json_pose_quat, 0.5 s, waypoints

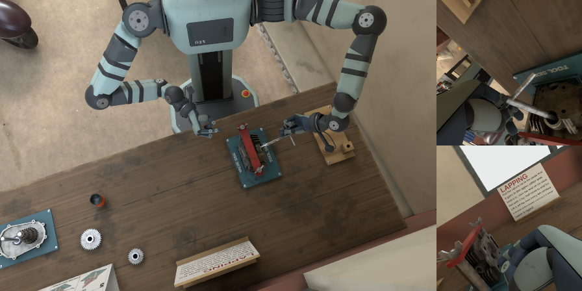R 377 -15 101, 28 95 -17, 96 -29 -1, 0, tips 17 37 67, 15 40 104, 5 37 62, -8 34 55. L 434 195 139, 19 -94 -29, 71 -7 70, 0, tips 13 -52 97, 19 -36 103, 4 -26 96, -9 -37 47. Base. Camera 834 -45 1335, -31 2 -95, 13 99 -2
{"right": {"position": [0.377, -0.015, 0.101], "rotation": [0.390, -0.615, -0.453, -0.514], "gripper": 0.000, "thumb": [0.017, 0.037, 0.067], "index": [0.015, 0.040, 0.104], "middle": [0.005, 0.037, 0.062], "ring": [-0.008, 0.034, 0.055]}, "left": {"position": [0.434, 0.195, 0.139], "rotation": [0.575, 0.714, 0.366, -0.162], "gripper": 0.000, "thumb": [0.013, -0.052, 0.097], "index": [0.019, -0.036, 0.103], "middle": [0.004, -0.026, 0.096], "ring": [-0.009, -0.037, 0.047]}, "base": [0.000, 0.000, 0.000]}

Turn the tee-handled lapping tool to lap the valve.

{"right": {"position": [0.378, -0.014, 0.101], "rotation": [0.389, -0.616, -0.453, -0.514], "thumb": [0.018, 0.037, 0.068]}, "left": {"position": [0.427, 0.207, 0.117], "rotation": [0.564, 0.799, -0.092, 0.187], "thumb": [0.019, -0.073, 0.079], "index": [0.014, -0.021, 0.093], "middle": [0.003, -0.023, 0.094], "ring": [-0.009, -0.036, 0.047]}}
